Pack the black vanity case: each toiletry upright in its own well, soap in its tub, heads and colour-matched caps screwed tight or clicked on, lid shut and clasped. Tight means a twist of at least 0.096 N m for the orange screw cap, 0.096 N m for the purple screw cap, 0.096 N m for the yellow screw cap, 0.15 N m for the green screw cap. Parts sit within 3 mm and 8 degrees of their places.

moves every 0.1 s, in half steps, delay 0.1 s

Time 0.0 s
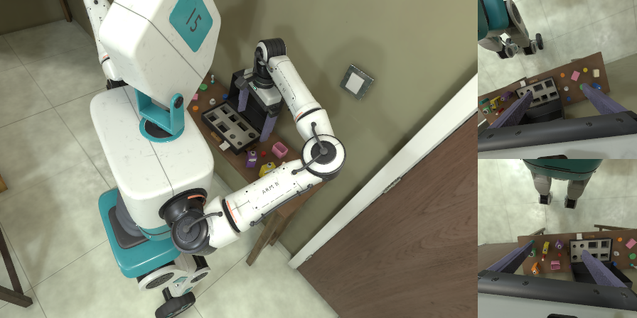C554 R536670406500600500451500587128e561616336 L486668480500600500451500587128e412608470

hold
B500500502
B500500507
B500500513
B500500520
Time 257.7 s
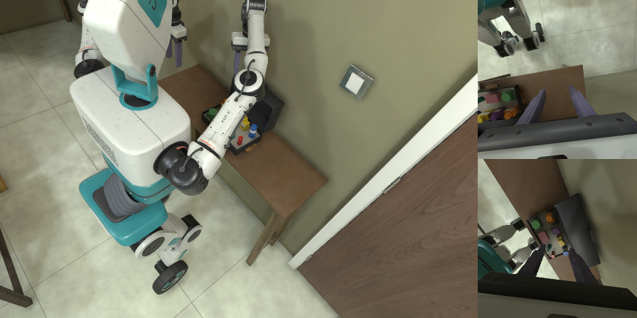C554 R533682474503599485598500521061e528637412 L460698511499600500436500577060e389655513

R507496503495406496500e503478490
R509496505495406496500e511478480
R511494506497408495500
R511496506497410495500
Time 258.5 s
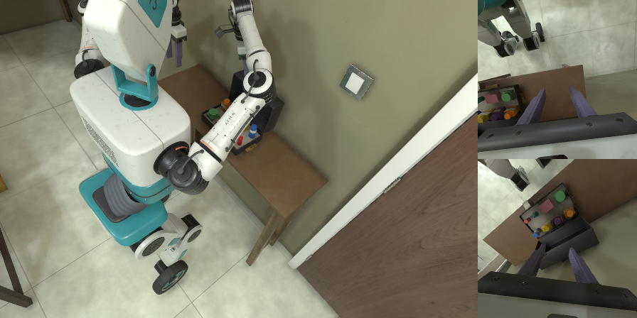C554 R537680476526597501494500600061e535631403 L460698511500600500436500577060e389655513

R510494513501414496500
R529490518501444496500
R552486524501474498500
R567496529
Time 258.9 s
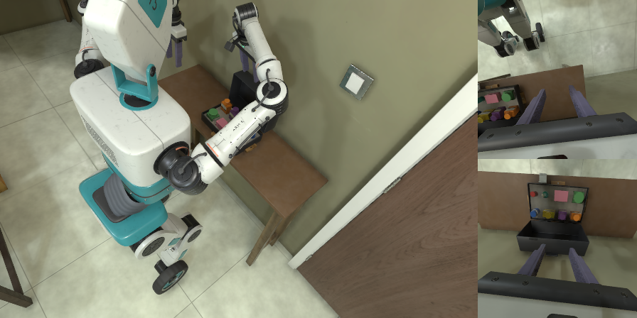C554 R541679479524596518439500580061e543632397 L460698511500600500436500577060e389655513

R567512529
R545536518
R521556509
R509560505
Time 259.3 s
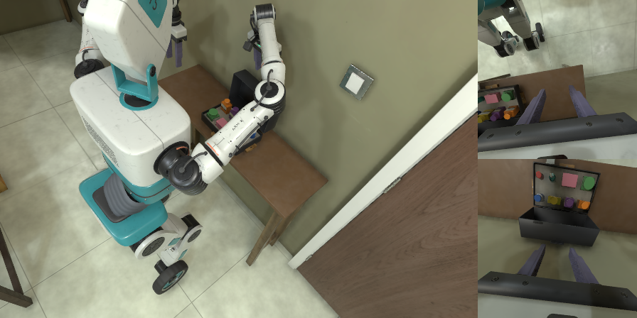C554 R553681485522596518436500577061e543636400 L460698511499600500436500577060e389655513

R505554504
R505544504
R506532505
R505516504
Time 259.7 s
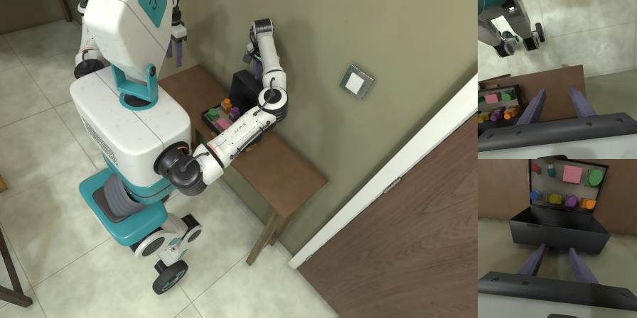C554 R555692486523596519437500577061e546641399 L460698511500600500436500577060e389655513

R502506501
hold
hold
R500502500500500500480
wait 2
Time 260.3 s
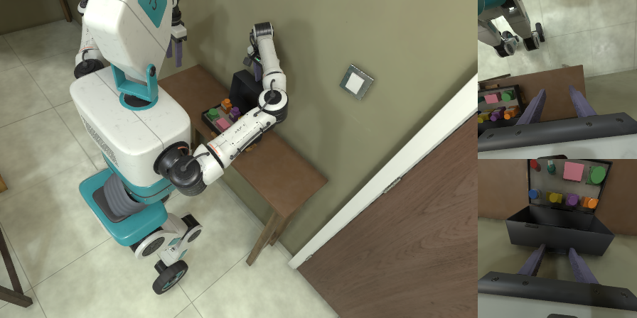C554 R556695486523595519437500577061e546642400 L460698511500600500436500577060e389655513

hold
hold
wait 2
R498502499500500500496
hold
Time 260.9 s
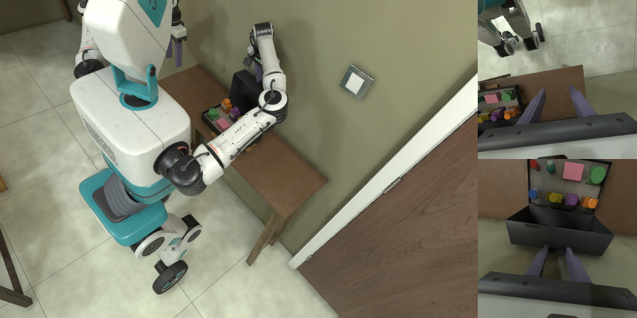C554 R556695486523595519437500577044e546642400 L460698511500600500436500577060e389655513

hold
R500502500
R492498494
R480492484
R464486471
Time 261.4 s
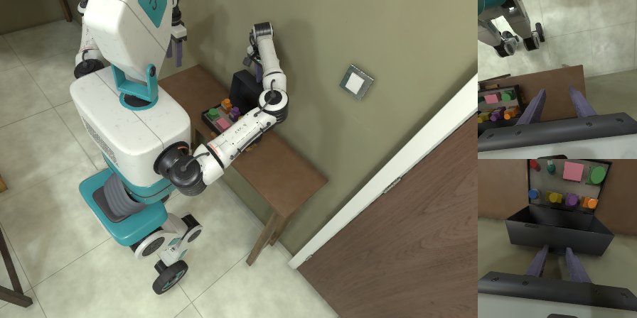C554 R556695486523595519437500577044e546642399 L460698511499600500436500577060e389655513

R449484458500498500500
R438488450e515474463
R432494445500500500500
R429504442
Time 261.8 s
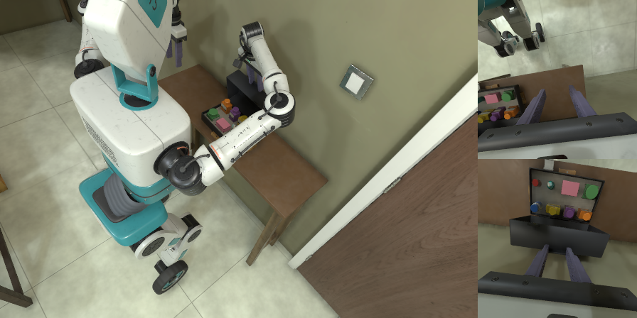C554 R547692479524595520436500577044e549637392 L460698511500600500436500577060e389655513

R430514443500500500507
R434524444501500498506
R436532446501500498500
R439542448501500498500
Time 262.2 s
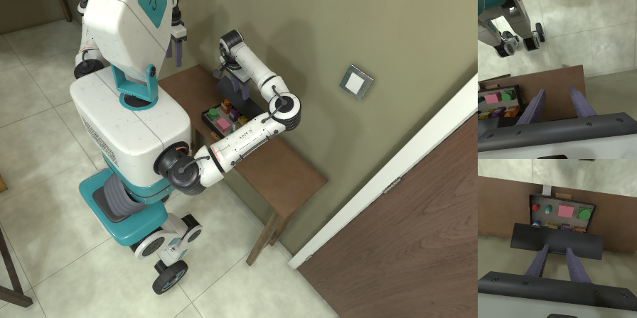C554 R532693467526594521436500577044e552635387 L460698511500600500436500577060e389655513

R444550452501500498500
R450558457503500497500
R455562463503500497500
R464558471501500498500
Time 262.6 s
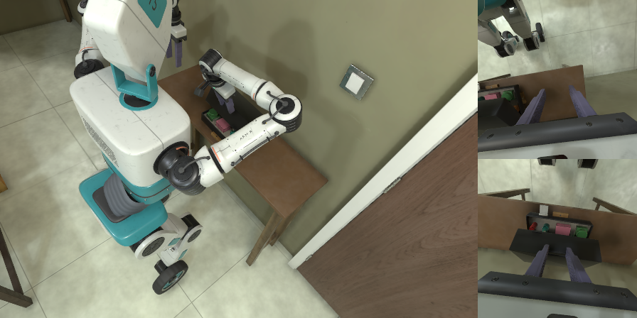C554 R517704455529593524436500577044e552636387 L460698511500600500436500577060e389655513

R477546481500500500500
R484534487500500500500
R489526491
R494518495500500500500
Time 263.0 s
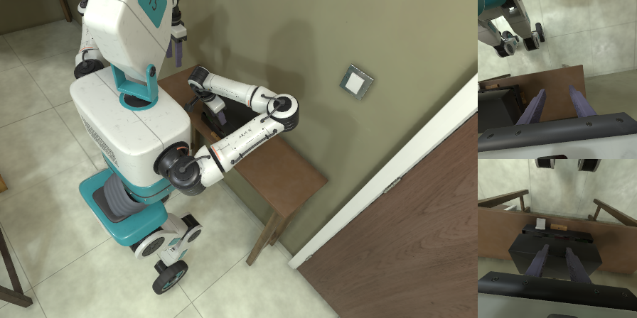C554 R512714450530592526436500577044e552639390 L460698511500600500436500577060e390655513

R497510497
R497508497500500500500
hold
R498504499
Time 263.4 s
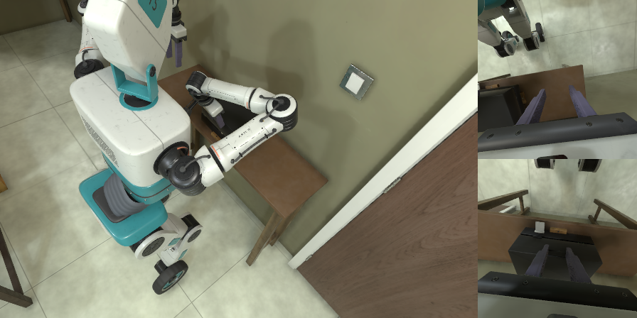C554 R511718449531591526436500577044e551640391 L460698511499600500436500577060e390655513

R498504499
R498506499
hold
R498504499
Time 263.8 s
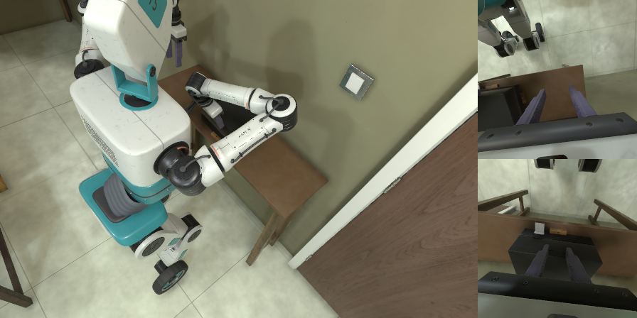C554 R510719449531591526436500577044e551640392 L460698511499600500436500577060e390655513

R498504499
R498504499500500500500
hold
hold
R500500500
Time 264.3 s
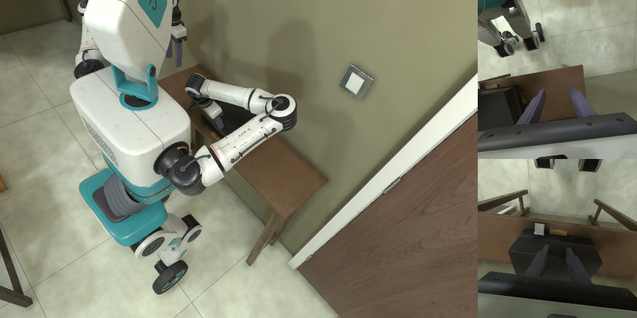C554 R510719449531591526436500577044e551641392 L460698511499600500436500577060e390655513

hold
hold
hold
R500500500500500500516
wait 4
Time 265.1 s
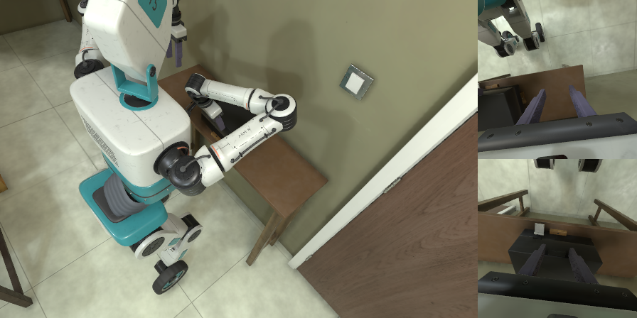C554 R510719449531591526436500577060e551641392 L460698511499600500436500577060e390655513

hold
R495488496
R493478492
R496474486
R502476478497500500500
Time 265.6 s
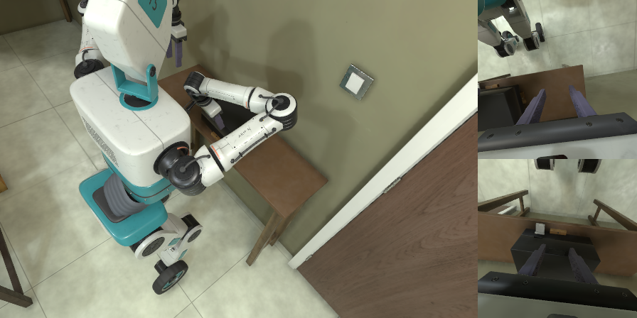C554 R509716447531591526436500577060e551639392 L460698511500600500436500577060e390655513

R511486458495500506500
R520502437491500511500
R522522435490500512500
R516540446490500510500
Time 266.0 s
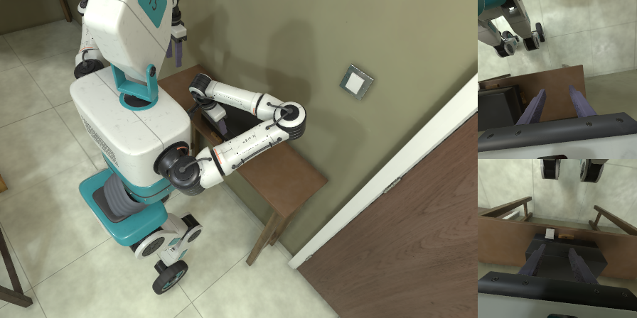C554 R512714439527593523436500577060e556639383 L460698511500600500436500577060e389655513

R509554466493500505500
R505562484
R502564494
R500562500
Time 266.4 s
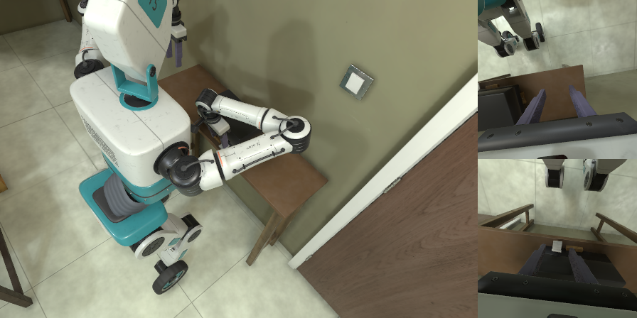C554 R514725431523596519436500577060e561646378 L460698511500600500436500577060e389655513

R502556501
R505546504e501522508
R506536505e501516506
R506528505e499514504
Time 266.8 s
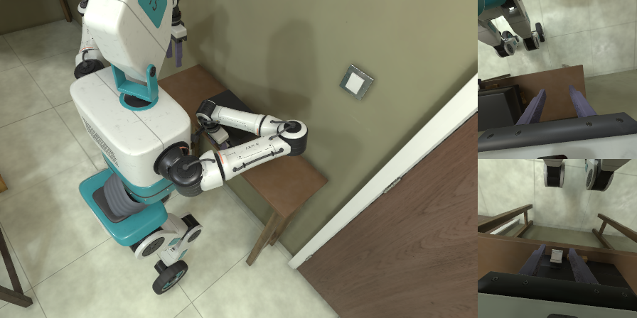C554 R515738431523596519436500577060e561653380 L460698511499600500436500577060e390655513

R503516503
R502504501
hold
hold
R500500500500500500467
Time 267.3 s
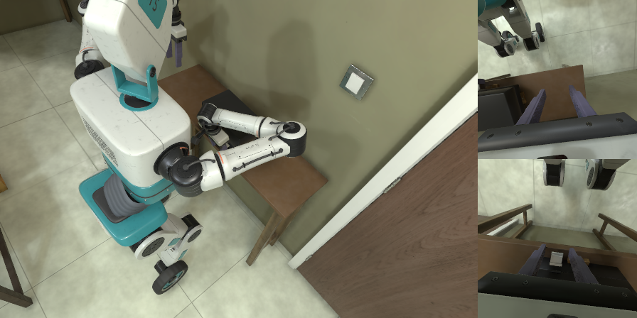C554 R515741432523596519436500577060e561655381 L460698511500600500436500577060e390656513

hold
hold
hold
hold
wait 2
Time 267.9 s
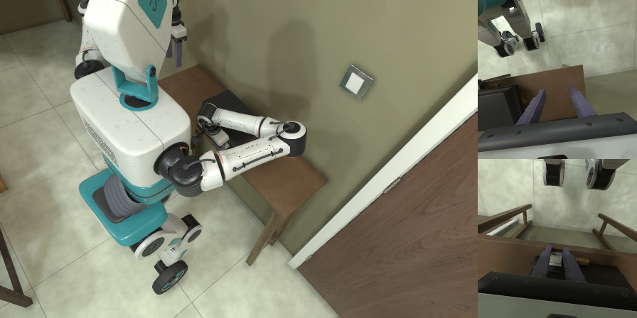C554 R515741432523596519436500577030e561655381 L460698511499600500436500577060e390656513

hold
R500496500500500500496
R500490500
R500484500
R502480501
R505478504
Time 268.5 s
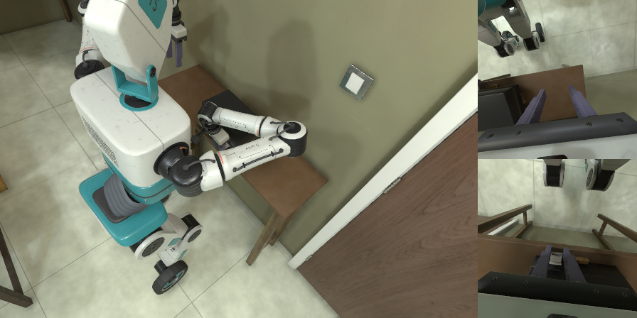C554 R515740431522596518436500577030e561654380 L460698511499600500436500577060e390656513

R508478506
R511478509
R512480510
R514486511
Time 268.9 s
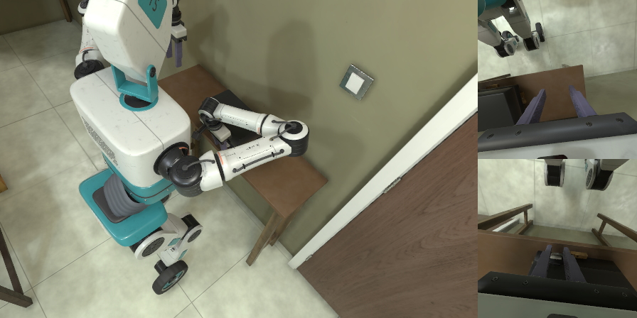C554 R516736432522596518436500576030e561651379 L460698511500600500436500577060e390656513

R516490513
R514494511500502500500
R512498510
R511502509
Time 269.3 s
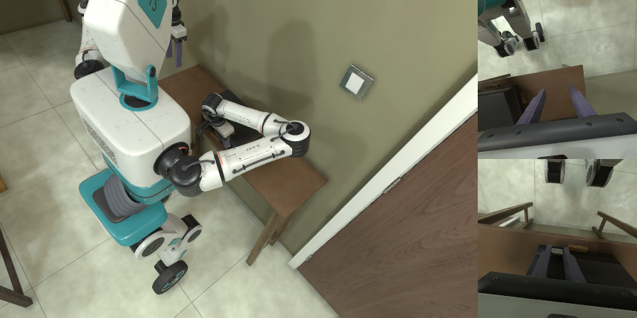C554 R519732435522596519436500577030e562650377 L460698511500600500436500577060e390656513

R511502509
hold
hold
hold
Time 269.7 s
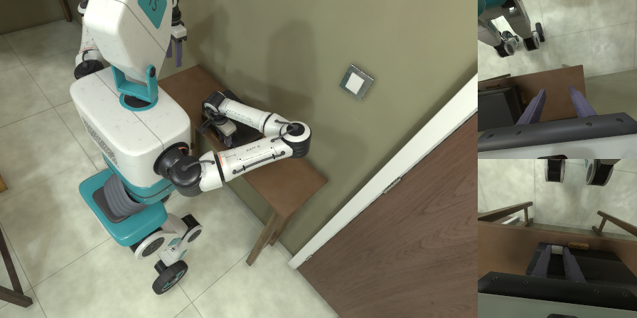C554 R521732436522596519436500577030e562650376 L460698511500600500436500577060e390656513

R500500500500500500500
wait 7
R500500500500500500516
hold
hold
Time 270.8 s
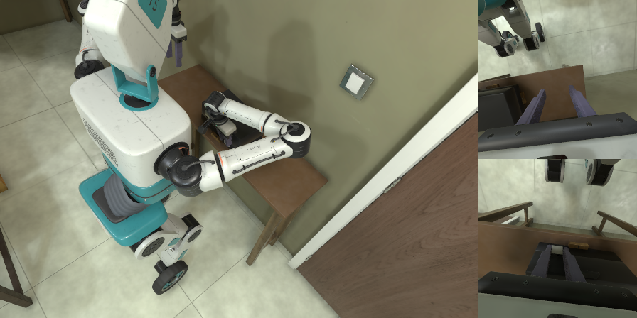C554 R521732436522596519436500577030e562650377 L460698511500600500436500577060e390656513

hold
hold
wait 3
R491494492501500498534
R482484481500502500500
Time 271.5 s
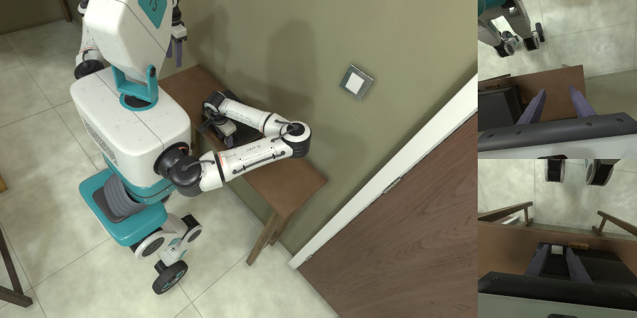C554 R521732436522596519436500577046e562650377 L460698511499600500436500577060e390656513

R478458467497500503500
R481434454495500506500
R493418448491500511500
R506410448487500516500
